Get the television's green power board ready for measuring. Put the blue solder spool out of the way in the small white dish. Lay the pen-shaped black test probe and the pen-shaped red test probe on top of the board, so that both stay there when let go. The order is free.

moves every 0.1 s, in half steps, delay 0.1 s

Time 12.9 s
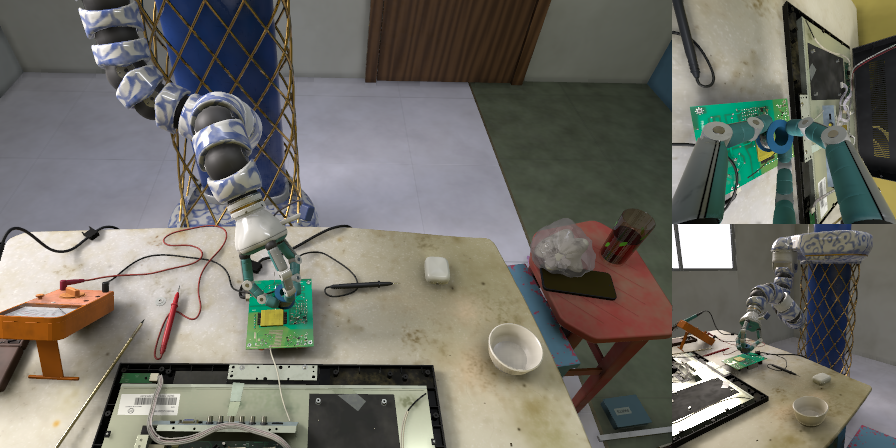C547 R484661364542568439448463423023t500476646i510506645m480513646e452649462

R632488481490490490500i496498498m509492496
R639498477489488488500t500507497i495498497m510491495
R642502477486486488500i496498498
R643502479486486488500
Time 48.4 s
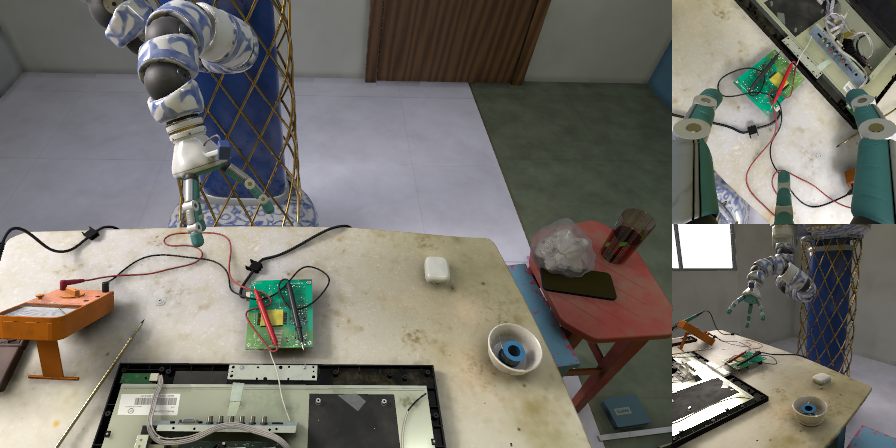C547 R453645388532579448408512463142t500418647i571541646m429541647e449613484

hold
hold
hold
hold
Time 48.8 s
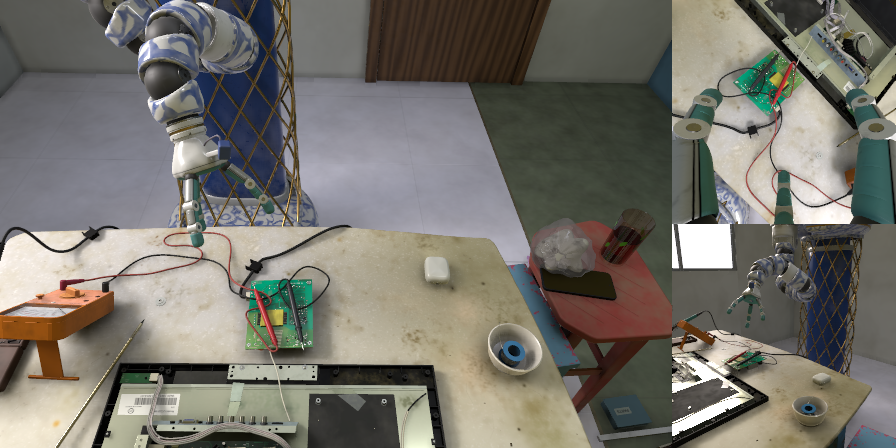C547 R453645388532579448408512463142t500418647i571541646m429541647e449613484

done
